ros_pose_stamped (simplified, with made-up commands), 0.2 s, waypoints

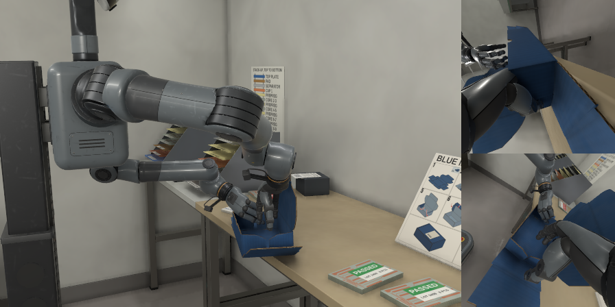R 501 -71 914, -1 -2 -100, 21 98 -2, 76, tips 17 3 123, 28 96 125, 6 95 124, -17 96 121. L 580 166 837, 85 -16 -51, 18 98 -1, 0, tips 14 -40 123, 24 -52 124, 6 -45 63, -14 -43 56. Base. Camera -3 -1288 1344, 31 93 -18, 95 -32 -2
right_pose: {position: {x: 0.5011, y: -0.0705, z: 0.9140}, orientation: {x: -0.105, y: -0.994, z: 0.011, w: 0.004}}
right_gripper: {position: 0.0762}
right_thumb: {thumb_x: 0.0171, thumb_y: 0.0026, thumb_z: 0.1233}
right_index: {index_x: 0.0281, index_y: 0.0959, index_z: 0.1246}
right_middle: {middle_x: 0.0056, middle_y: 0.0947, middle_z: 0.1244}
right_ring: {ring_x: -0.0170, ring_y: 0.0964, ring_z: 0.1212}
left_pose: {position: {x: 0.5799, y: 0.1660, z: 0.8375}, orientation: {x: 0.076, y: 0.865, z: -0.052, w: 0.493}}
left_gripper: {position: 0.0000}
left_thumb: {thumb_x: 0.0141, thumb_y: -0.0397, thumb_z: 0.1230}
left_index: {index_x: 0.0240, index_y: -0.0523, index_z: 0.1241}
left_middle: {middle_x: 0.0056, middle_y: -0.0448, middle_z: 0.0631}
left_ring: {ring_x: -0.0136, ring_y: -0.0431, ring_z: 0.0561}
base: {forward: 0.0000, left: 0.0000, turn_left: 0.000}

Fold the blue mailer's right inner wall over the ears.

right_pose: {position: {x: 0.5067, y: -0.0571, z: 0.8985}, orientation: {x: -0.106, y: -0.994, z: -0.003, w: 0.001}}
right_gripper: {position: 0.0657}
right_thumb: {thumb_x: 0.0171, thumb_y: 0.0090, thumb_z: 0.1233}
right_index: {index_x: 0.0271, index_y: 0.0898, index_z: 0.1246}
right_middle: {middle_x: 0.0056, middle_y: 0.0897, middle_z: 0.1244}
right_ring: {ring_x: -0.0170, ring_y: 0.0924, ring_z: 0.1212}
left_pose: {position: {x: 0.5793, y: 0.1672, z: 0.8305}, orientation: {x: 0.080, y: 0.857, z: -0.052, w: 0.506}}
left_thumb: {thumb_x: 0.0202, thumb_y: -0.0651, thumb_z: 0.1116}
left_index: {index_x: 0.0220, index_y: -0.0305, index_z: 0.1122}
left_middle: {middle_x: 0.0056, middle_y: -0.0448, middle_z: 0.0630}
left_ring: {ring_x: -0.0134, ring_y: -0.0427, ring_z: 0.0566}
